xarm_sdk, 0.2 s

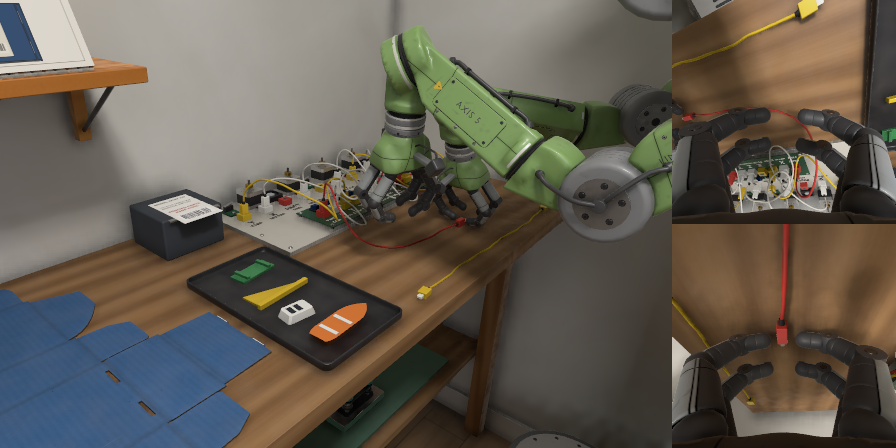R 390 -60 10, -2 -31 -95, 100 -7 0, 24, tips 18 -20 130, 18 20 130, -18 20 130, -18 -20 131. L 405 180 88, 12 -12 -99, 34 94 -7, 26, tips 18 21 131, 18 -21 131, -18 -22 131, -18 21 131. Base. Camera -28 831 416, 60 -69 -41, -75 -66 1
right.set_servo_cartesian([390.4, -60.0, 9.7, -179.8, 17.9, 85.9])
right.set_gripper_position(159)
right.move_thumb(18.1, -19.9, 130.4)
right.move_index(18.4, 19.8, 130.2)
right.move_middle(-18.4, 19.7, 130.3)
right.move_ring(-18.4, -19.9, 130.6)
left.set_servo_cartesian([404.7, 179.9, 88.3, -175.9, 8.8, 160.5])
left.set_gripper_position(177)
left.move_thumb(18.1, 20.9, 130.8)
left.move_index(18.4, -21.4, 130.8)
left.move_middle(-18.4, -21.6, 130.8)
left.move_ring(-18.4, 21.2, 130.6)
base.move(0.0, 0.0, 0.0)

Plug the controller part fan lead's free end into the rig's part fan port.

right.set_servo_cartesian([389.7, -59.7, 3.7, -179.9, 17.8, 85.9])
right.set_gripper_position(160)
right.move_thumb(18.1, -19.8, 130.4)
right.move_index(18.4, 20.0, 130.4)
right.move_middle(-18.4, 20.0, 130.5)
right.move_ring(-18.4, -20.0, 130.5)
left.set_servo_cartesian([404.5, 179.9, 88.3, -175.8, 8.8, 160.5])
left.set_gripper_position(178)
left.move_thumb(18.1, 21.4, 130.7)
left.move_index(18.4, -22.1, 130.9)
left.move_middle(-18.4, -22.2, 130.7)
left.move_ring(-18.4, 21.3, 130.5)
